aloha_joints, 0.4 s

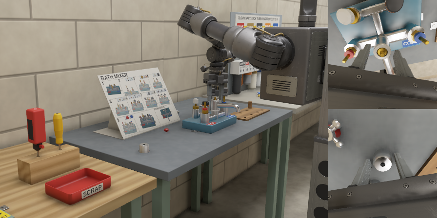R joints 94 16 -127 59 -60 21 8, 649 -266 841, 0 0 -100, -78 -62 0, 52. L joints 109 -1 -110 99 -67 15 -11, 470 -2 961, 1 -1 -100, -36 -93 0, 51. Torso joints 727. Base. Camera -585 1430 1304, 68 -70 -22, -72 -70 1
[1.899, -0.020, -1.918, 1.726, -1.166, 0.263, -0.198, 0.47, 1.642, 0.287, -2.221, 1.026, -1.050, 0.371, 0.141, 0.47, 0.727, 0.000, 0.000, 0.000]

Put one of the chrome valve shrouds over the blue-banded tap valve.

[1.899, -0.020, -1.918, 1.726, -1.166, 0.263, -0.198, 0.47, 1.641, 0.287, -2.221, 1.025, -1.050, 0.372, 0.141, 0.27, 0.727, 0.000, 0.000, 0.000]
